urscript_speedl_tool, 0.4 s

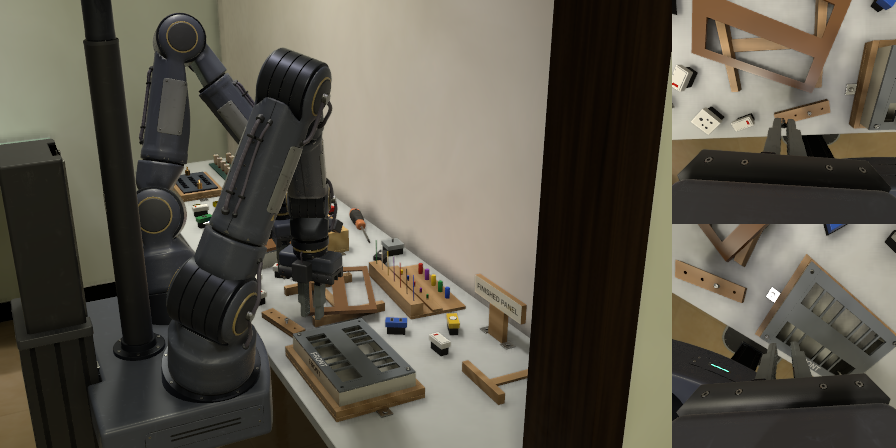R -62 705 1371, 0 100 0, 90 0 -44, 19. L -127 704 1564, 0 100 -1, 28 0 -96, 7. Base. Camera 1576, -1 36 93, 100 2 0

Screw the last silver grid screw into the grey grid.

speedl(in_tool([0.009, -0.010, -0.009, 0.00, 0.00, 0.00]), a=5) # right
rq_move(211) # right
speedl(in_tool([0.058, -0.065, -0.033, 0.00, 0.01, -2.04]), a=5) # left
rq_move(255) # left
set_base([0.000, 0.000, 0.000])
